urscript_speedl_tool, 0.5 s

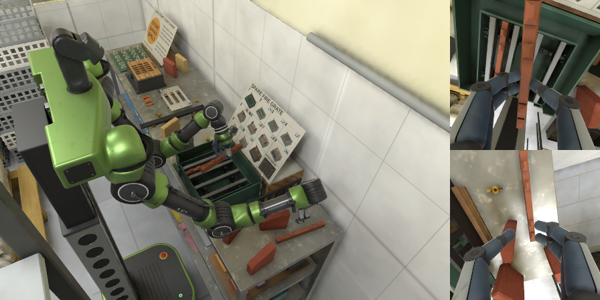R 303 1119 740, 5 100 -5, 32 -7 -94, 31, tips 0 -25 146, 12 24 147, -12 23 146. L -5 1054 1010, -5 100 7, 65 8 -76, 12, tips 0 15 144, 12 -15 146, -12 -15 146. Base. Camera 1247, 1 71 70, 100 -1 0

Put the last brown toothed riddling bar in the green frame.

speedl(in_tool([0.038, 0.022, 0.096, -0.03, -0.04, -0.05]), a=5) # right
rq_move(192) # right
set_thumb([0.000, 0.000, 0.000]) # right
set_index([0.000, 0.000, 0.000]) # right
set_middle([0.000, 0.000, 0.000]) # right
speedl(in_tool([-0.049, 0.062, 0.112, 0.01, 0.03, 0.28]), a=5) # left
rq_move(255) # left
set_thumb([0.000, 0.000, 0.000]) # left
set_index([0.000, 0.000, 0.000]) # left
set_middle([0.000, 0.000, 0.000]) # left
set_base([0.000, 0.000, 0.000])
